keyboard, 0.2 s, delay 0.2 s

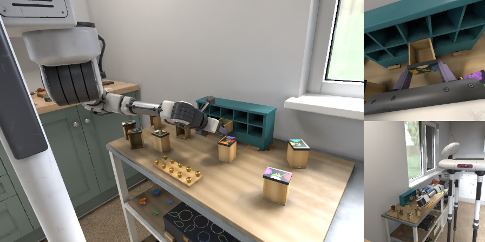R 117 342 749, 59 57 57, 70 0 -72, 59. Base. Camera 427, -3 36 93, 100 8 0

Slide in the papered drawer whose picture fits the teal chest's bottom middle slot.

> d10 f1 w10 x15
